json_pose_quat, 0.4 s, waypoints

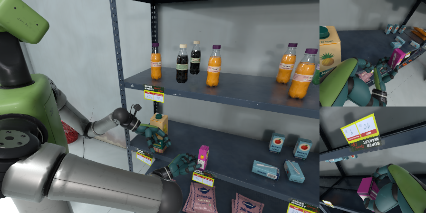R 615 -124 86, 65 -55 52, 73 64 -23, 40, tips 15 19 124, 24 74 125, 6 74 125, -11 43 56, -22 42 51. L 474 -22 146, 18 -77 -61, -91 -37 19, 85, tips 15 3 124, 24 -97 125, 6 -96 125, -10 -40 66, -21 -39 60. Camera 221 -589 634, 37 83 -43, 91 -41 -1
{"right": {"position": [0.615, -0.124, 0.086], "rotation": [0.770, 0.106, 0.478, -0.408], "gripper": 0.040, "thumb": [0.015, 0.019, 0.124], "index": [0.024, 0.074, 0.125], "middle": [0.006, 0.074, 0.125], "ring": [-0.011, 0.043, 0.056], "little": [-0.022, 0.042, 0.051]}, "left": {"position": [0.474, -0.022, 0.146], "rotation": [0.311, 0.766, -0.469, 0.310], "gripper": 0.085, "thumb": [0.015, 0.003, 0.124], "index": [0.024, -0.097, 0.125], "middle": [0.006, -0.096, 0.125], "ring": [-0.010, -0.040, 0.066], "little": [-0.021, -0.039, 0.060]}}

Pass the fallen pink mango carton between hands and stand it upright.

{"right": {"position": [0.605, -0.127, 0.089], "rotation": [0.790, 0.060, 0.444, -0.419], "gripper": 0.025, "thumb": [0.016, 0.042, 0.118], "index": [0.023, 0.062, 0.123], "middle": [0.006, 0.063, 0.122]}, "left": {"position": [0.554, -0.065, 0.168], "rotation": [0.276, 0.801, -0.408, 0.342]}}
